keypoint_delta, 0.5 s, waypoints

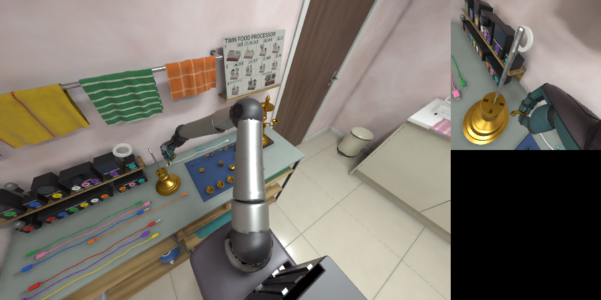R -313 655 536, -8 99 -15, -87 0 49, 4, tips 15 37 124, 24 56 125, 7 56 126, -10 42 56, -22 41 51. Base. Camera 1655, 0 74 68, 100 0 0

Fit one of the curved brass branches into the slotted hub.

R464491473505501500510501489t501509497i499496499m499494497r500501499l500500500 B500500500
